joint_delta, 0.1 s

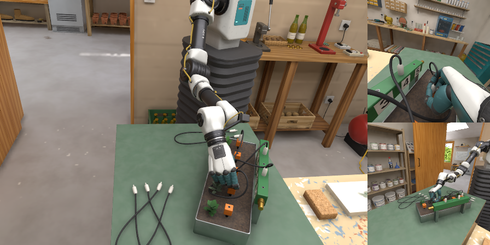R joints 32 27 58 23 -38 33, 637 -489 88, 43 24 -87, 75 -64 19, 0, tips 17 42 105, 20 52 107, 7 45 62, -10 43 56, -22 42 51. Torso joints 436. Base. Camera 1024 -1020 701, -66 52 -54, 57 82 9

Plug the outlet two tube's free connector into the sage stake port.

R499500504499492503507t500486501i498515500m500499508r500498508l501498507 B500500500
